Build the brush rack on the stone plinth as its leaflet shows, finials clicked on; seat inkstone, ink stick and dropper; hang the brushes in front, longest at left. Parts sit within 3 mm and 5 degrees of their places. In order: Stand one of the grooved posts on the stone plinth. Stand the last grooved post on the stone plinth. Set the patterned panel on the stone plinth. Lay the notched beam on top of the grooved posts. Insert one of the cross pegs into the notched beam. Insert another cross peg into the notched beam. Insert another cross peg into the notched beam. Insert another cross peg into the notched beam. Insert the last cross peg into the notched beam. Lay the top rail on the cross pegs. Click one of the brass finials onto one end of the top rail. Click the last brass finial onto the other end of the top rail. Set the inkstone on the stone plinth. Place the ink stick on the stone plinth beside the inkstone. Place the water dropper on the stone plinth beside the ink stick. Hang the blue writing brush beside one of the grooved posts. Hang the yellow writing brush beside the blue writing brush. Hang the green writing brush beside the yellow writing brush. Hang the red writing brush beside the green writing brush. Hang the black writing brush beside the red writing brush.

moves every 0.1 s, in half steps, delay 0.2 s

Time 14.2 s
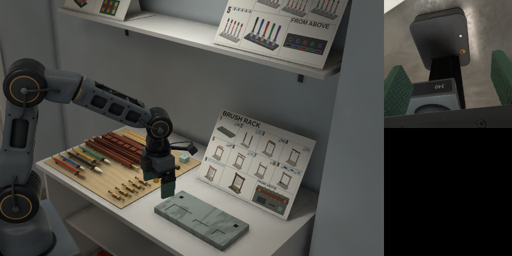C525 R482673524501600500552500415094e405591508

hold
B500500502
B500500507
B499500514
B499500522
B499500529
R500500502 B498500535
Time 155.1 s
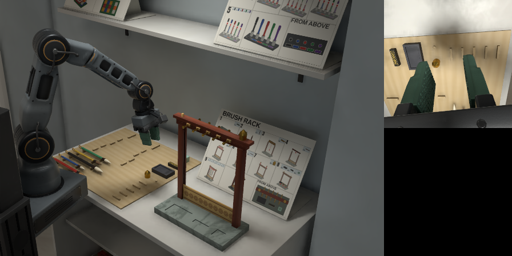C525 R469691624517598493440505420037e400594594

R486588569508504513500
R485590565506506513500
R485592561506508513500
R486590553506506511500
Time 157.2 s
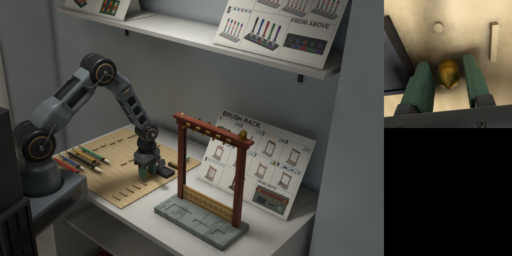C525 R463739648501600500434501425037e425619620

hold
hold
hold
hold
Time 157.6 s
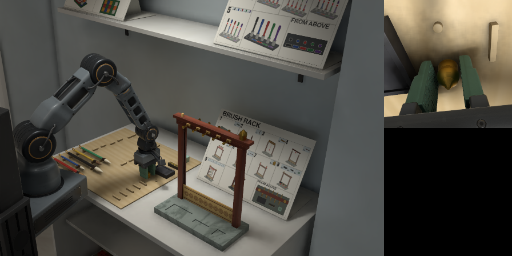C525 R463739648500600500434500425025e426619620

hold
R500484500
R502464500
R505436493
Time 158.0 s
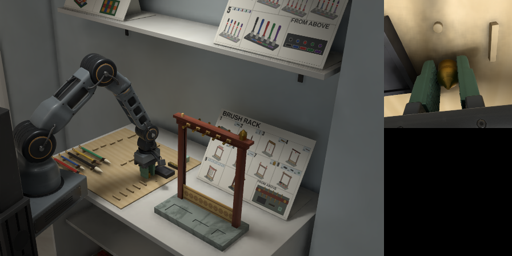C525 R463739648500600500434500425023e426619620

R510418486
R517406481
R525402476498502500500
R526400472
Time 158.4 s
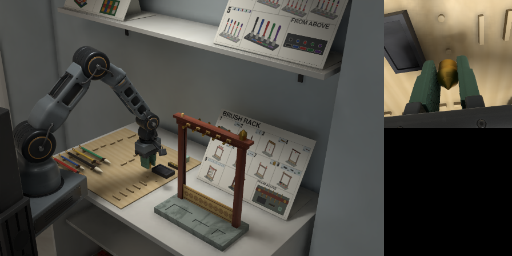C525 R465724646500600501434501425023e421612615

R526400472
R526402470
R528402470
R528402468500500498500
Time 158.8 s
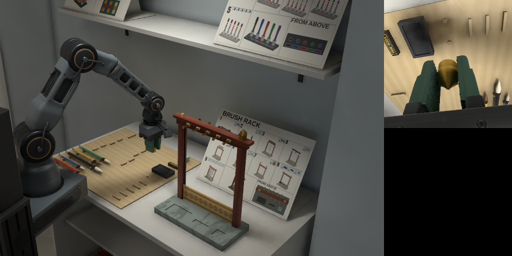C525 R471700639500600500433500426023e412601604

R528404468
R527404466498500500500
R529404463
R529404463498500500500
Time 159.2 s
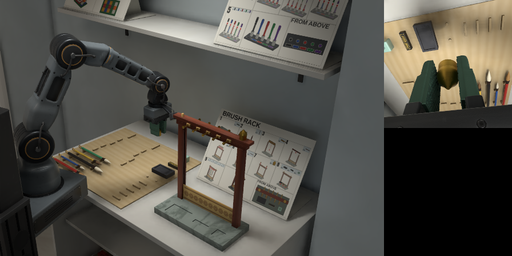C525 R476681633501600500433501426023e408597598

R531406461
R532408457
R536410454
R541418449500498500500
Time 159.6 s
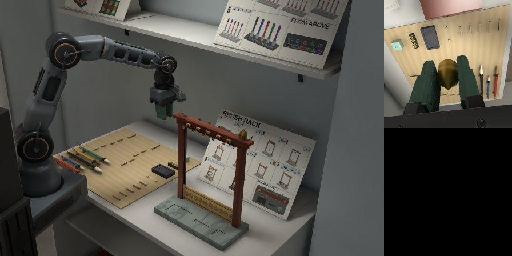C525 R482661625501600499433500426023e405595594

R548432444
R555456437
R556484439502500502500
R539512460
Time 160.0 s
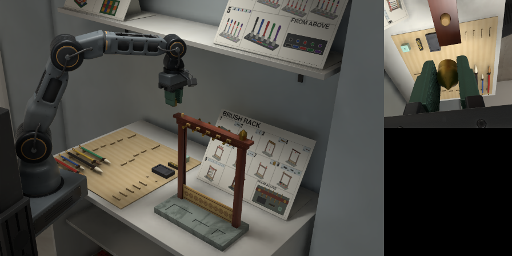C525 R491644613501600499434500425023e408596591

R517526481
R503520495
hold
hold
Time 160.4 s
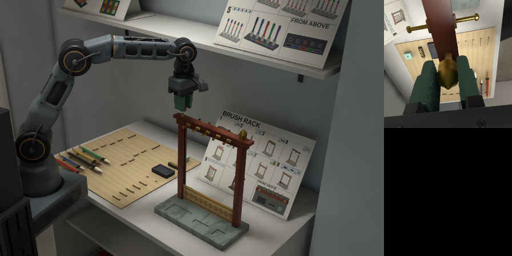C525 R497647606500600500434500425023e415599589

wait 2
R498504502
R498510502
R500512502
R500510500
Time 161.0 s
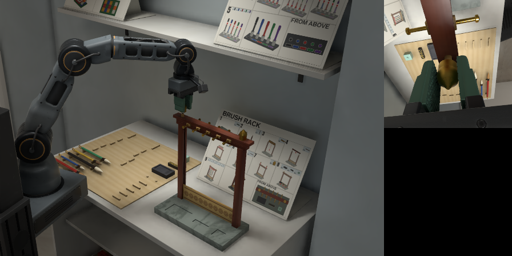C525 R497647606500600500434500425023e415599589

R500512500
R500512500
R500512500
R500510500
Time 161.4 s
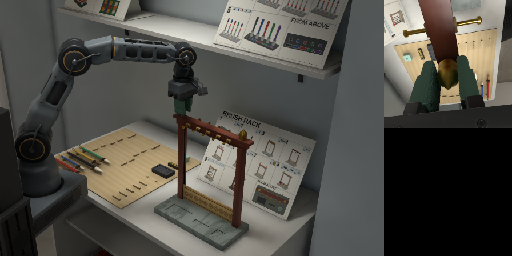C525 R497650606500600500434500425023e415599589

R500510500
hold
hold
R500504500
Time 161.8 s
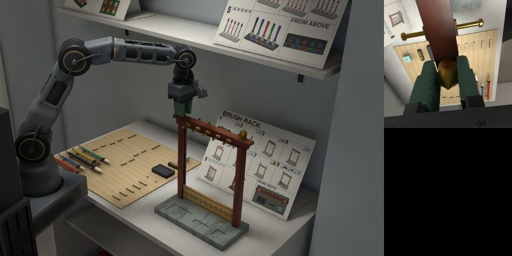C525 R497652606500600500434500425023e415599589

R500500500
R500498500
R500494500
hold
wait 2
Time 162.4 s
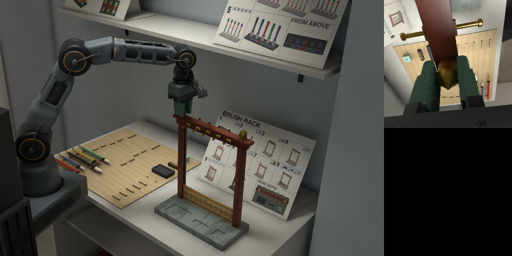C525 R497651606500600500434500425023e415599589

R500500500
R500502500498500498513
R500502500
R500500502500500500500
hold
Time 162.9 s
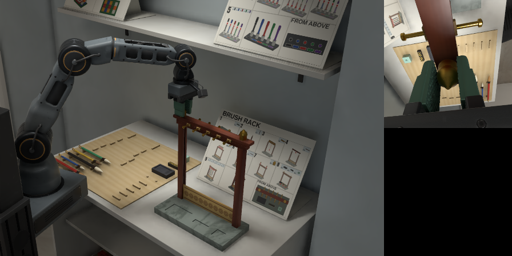C525 R497651606501600499434500425023e414599589

R500500500
hold
hold
hold
R500484500
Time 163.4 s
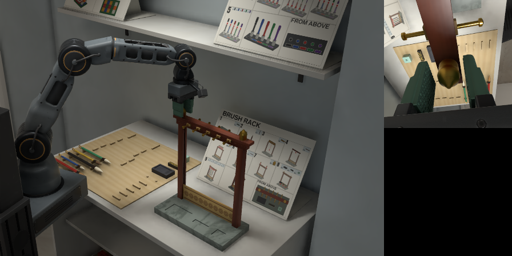C525 R497651606500600500434500425036e415599589

R496466503500500500526
R482454517497504507500
R467460535494506511500
R457498553496504511500
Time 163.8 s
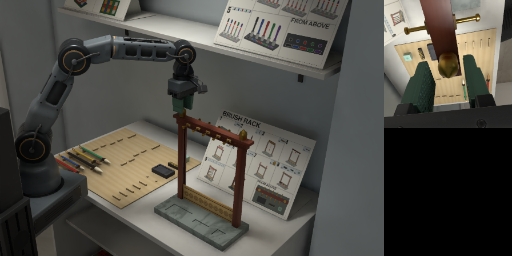C525 R496647606500600499433499425036e414599589

R457542563499502506500
R462572560
R470586555500498500500
R475592550500498498500
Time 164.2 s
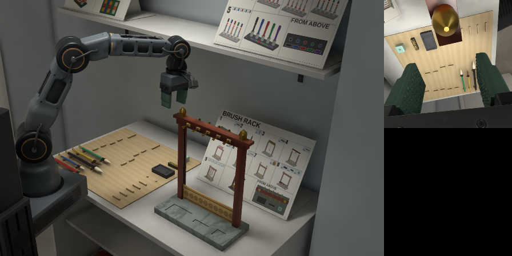C525 R488649618494600497432493427062e412598593

R478594546502498498500
R480596543501498496500
R482596543501498496500
R484596543501498496500
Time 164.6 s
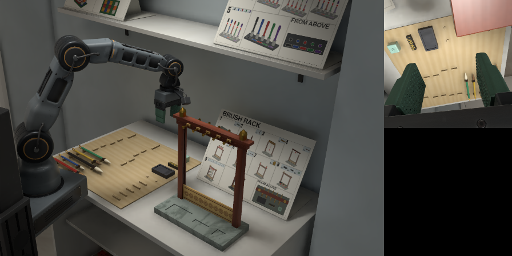C525 R483672630495600497433495426062e411599598

R486596543502498498500
R488596544502498498500
R491596546503498495500
R493598546
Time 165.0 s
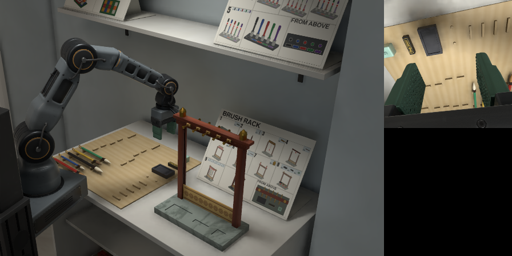C525 R480693639498600498434497425062e416603604

R495596545
R497596545502500498500
R497594545
R498590539
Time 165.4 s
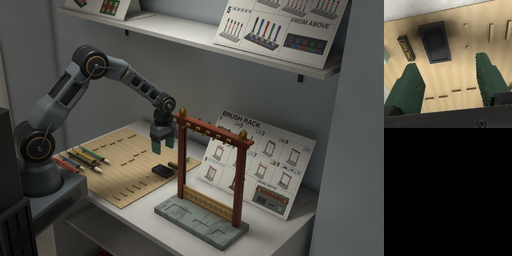C525 R479711648499600499434498425062e421610611

R498584531502500500500
R499566518
R501542508
R500520502502500498500
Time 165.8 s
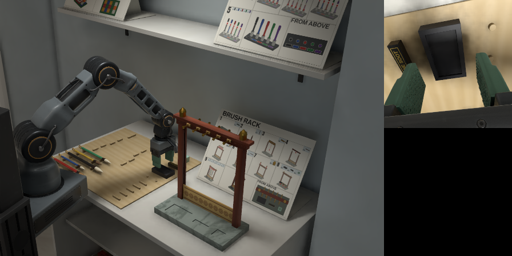C525 R478730656500600499434499425062e428621619

hold
hold
hold
R502510500
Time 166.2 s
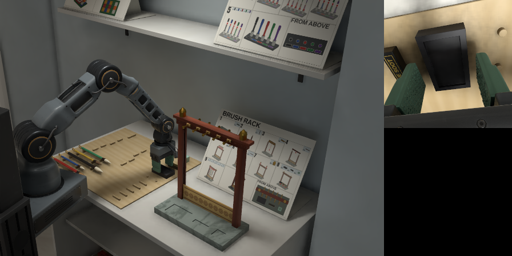C525 R478734656501600500434500425062e430625621

R502520500
R500524500
R500520500
R500512500
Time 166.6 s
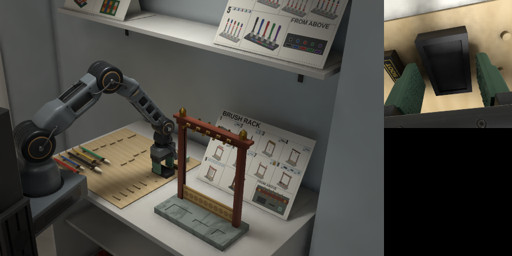C525 R479737656501600500434500425062e430626621

hold
hold
R500500500500500500460
R500500500500500500460
R500500500500500500460
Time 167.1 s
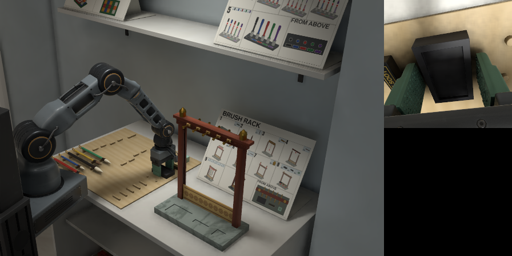C525 R479739656501600500434500425062e431628622

R500500500500500500460
R500500500500500500460
R500500500500500500490
R500500500500500500490
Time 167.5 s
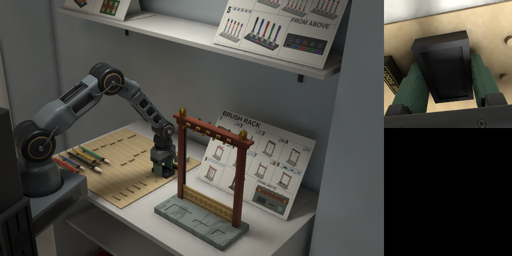C525 R479739656501600500434500425050e431628622

R500500500500500500490
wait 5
R499484494
R496468484502500498500
R492458457505498493500
R487460425507496491500
R486464403505496493500
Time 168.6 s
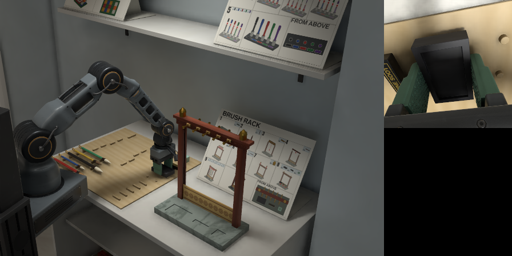C525 R478735654502600501434502425050e429622618

R486470391501496496500
R488476389
R492480390498498500500
R499484387
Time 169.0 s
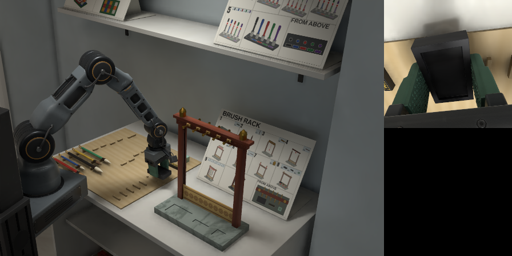C525 R475729636507600504436508423050e426613609

R508486388496500503500
R522488388
R537492393496502503500
R554498403496504503500
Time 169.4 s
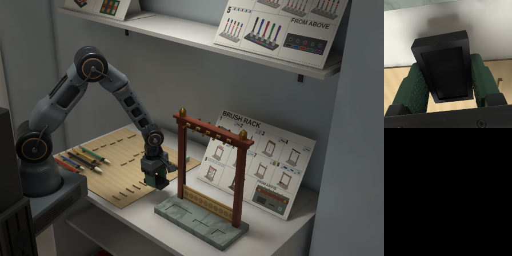C525 R475725609506600503437506423050e425607593

R568504415495506505500
R577516430494506511500
R571526449492504517500
R546534471494502515500
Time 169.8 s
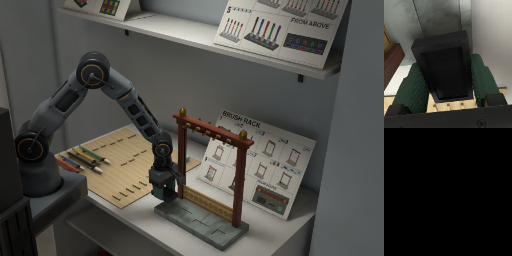C525 R485725591504600501435503424050e430610586

R521534489
R504522497
hold
hold
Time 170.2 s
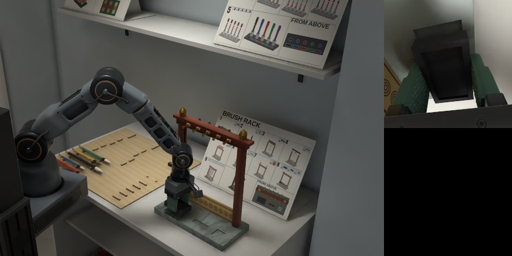C525 R495731583494600498434494425050e440620584

hold
R502502502
R502506502
R500510500
R502508500
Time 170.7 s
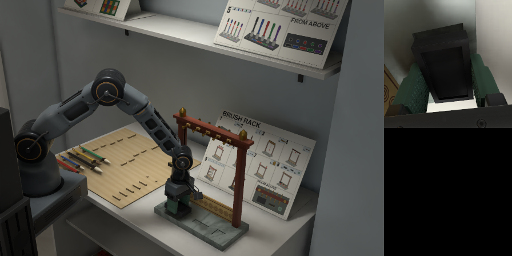C525 R495732583494600497434494425050e440621584

R506504499
R506502501501500496500
R502506500502500490500
R500508500504500487500
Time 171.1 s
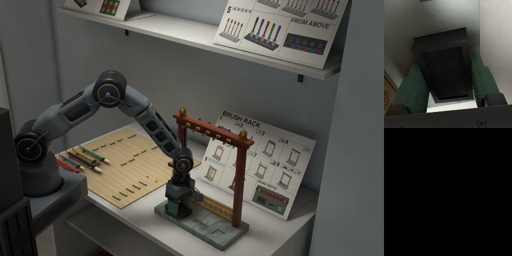C525 R496734583494600497434494425050e441622584

hold
R500500500
hold
hold
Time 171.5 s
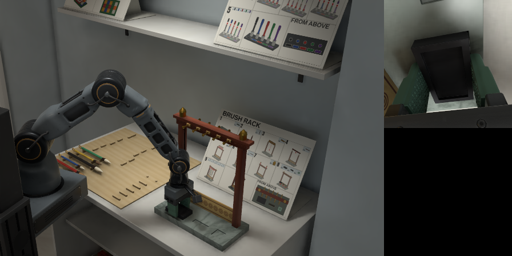C525 R496735583501600500434500425050e441622583

R500500500500500500513
hold
hold
hold
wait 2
